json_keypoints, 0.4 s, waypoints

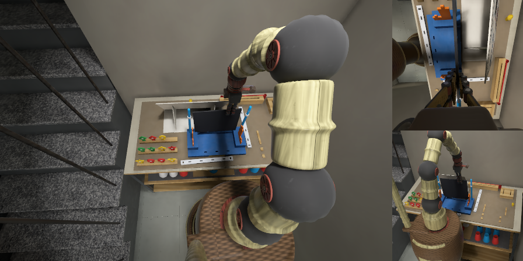R 547 -70 277, -1 -5 -100, 100 -9 -1, 5. Base. Camera 43 182 1036, 48 -7 -88, -14 -99 0
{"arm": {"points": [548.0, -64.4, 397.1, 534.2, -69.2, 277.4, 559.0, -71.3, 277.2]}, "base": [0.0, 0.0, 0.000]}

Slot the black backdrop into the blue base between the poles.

{"arm": {"points": [546.2, -78.3, 389.3, 535.6, -77.3, 269.4, 555.5, -79.0, 269.2]}, "base": [0.1, 0.3, 0.000]}
